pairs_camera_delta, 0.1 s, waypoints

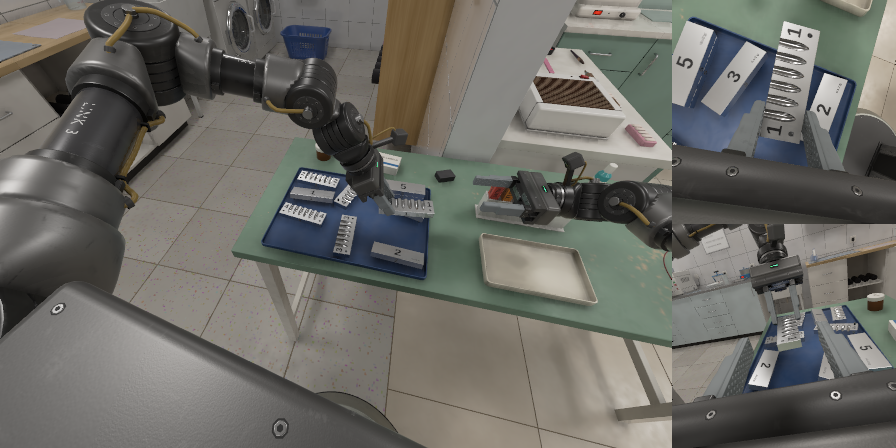R 307 -64 568, -99 -10 8, 13 -77 63, 68. L 118 -49 615, 54 57 62, -10 78 -62, 40. Camera 563, 0 -63 -78

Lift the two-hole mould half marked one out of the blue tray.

R: position x=+0 y=+0 z=-1 rotation rx=+0.3 ry=+0.1 rz=-0.2 | L: position x=+7 y=-34 z=-44 rotation rx=-0.5 ry=+0.1 rz=+0.1 grip=-10
